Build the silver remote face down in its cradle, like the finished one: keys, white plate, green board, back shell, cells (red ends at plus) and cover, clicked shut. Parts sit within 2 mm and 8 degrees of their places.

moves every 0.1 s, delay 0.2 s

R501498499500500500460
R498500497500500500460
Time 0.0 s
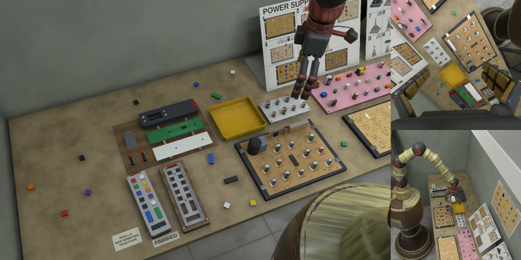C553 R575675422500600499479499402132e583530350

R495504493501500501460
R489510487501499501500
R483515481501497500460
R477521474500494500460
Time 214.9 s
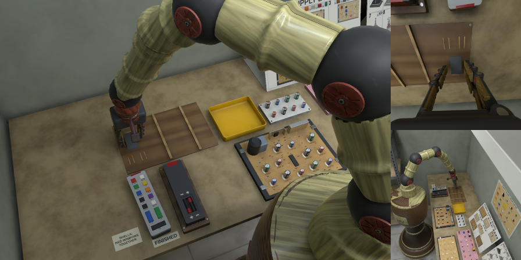C553 R452730411490597520407498463047e507575360

hold
hold
hold
hold
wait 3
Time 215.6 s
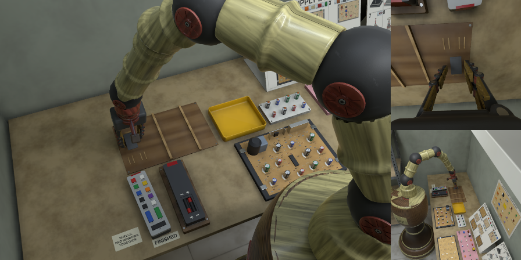C553 R452730410489597520407498463047e507575360

R499500502501500499492
R498503504502500498500
R498506504501500498500
R499508501
R500505500
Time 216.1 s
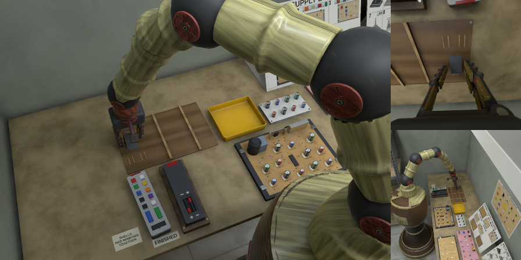C553 R451731412491597522407500463046e506577360

R501503499501500500500
hold
hold
R500498499500500500500
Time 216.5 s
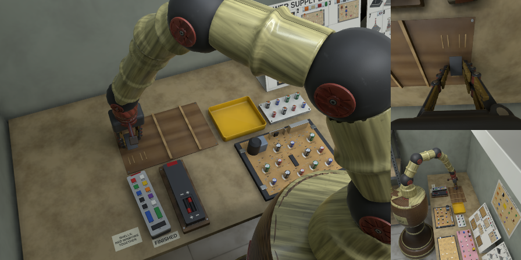C553 R451734412492597522407501463039e505580361

R501498499500500500491
hold
R501498499
hold
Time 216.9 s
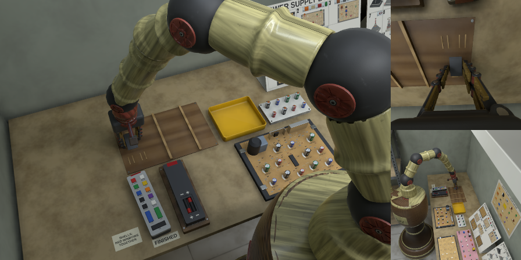C553 R451734412492597522407501463039e505580360

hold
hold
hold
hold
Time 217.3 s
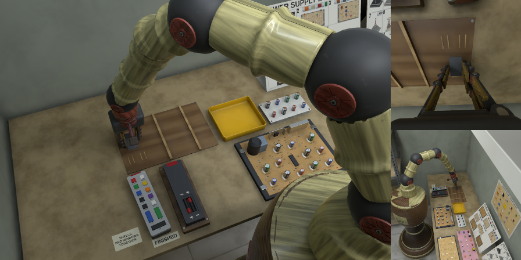C553 R451734412492597522407501463034e505580360

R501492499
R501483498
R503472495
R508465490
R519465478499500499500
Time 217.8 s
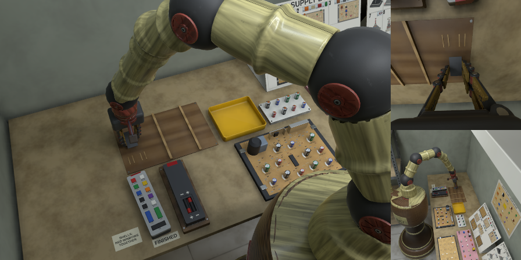C553 R451730412492597522407501463033e506578360

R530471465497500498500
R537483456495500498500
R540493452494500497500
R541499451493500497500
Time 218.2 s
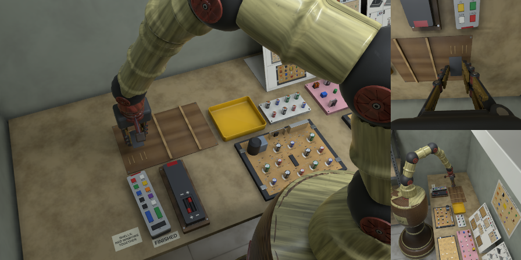C553 R460717401492598520407500462034e512564353

R542500450493500497500
R542500450493500497500
R542500450493500497500
R540499452493499497500
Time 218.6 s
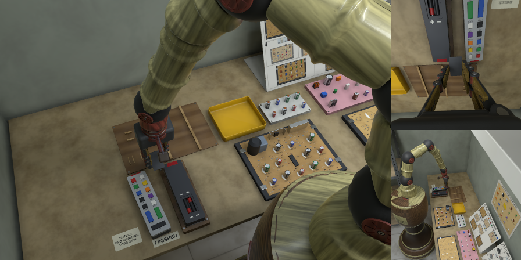C553 R477716381495599512407500462033e519555346

R537500456493499497500
R531503462494500498500
R526507469495500498500
R518512480
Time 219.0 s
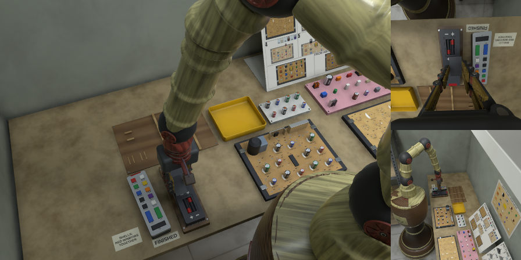C553 R493716362499600503408500461033e524549340

R510517489
R505515495
R502509498
R501503499
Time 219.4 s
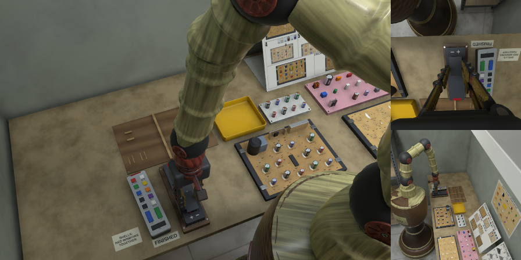C553 R499722354501600500408500461033e523551340

hold
hold
hold
hold
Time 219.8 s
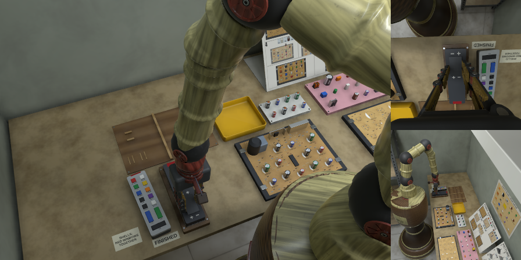C553 R499724354500600500408500461033e521553340

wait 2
R501501500
R501502500500501500500
R500501500
hold
R501499500
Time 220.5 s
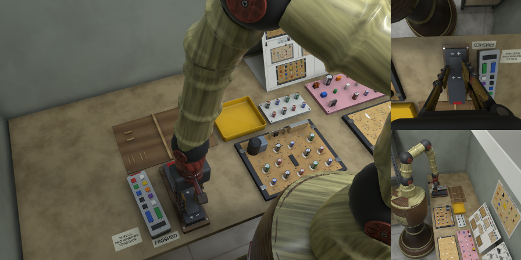C553 R499725354500600500408500462033e521554341

hold
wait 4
R502499499
hold
hold
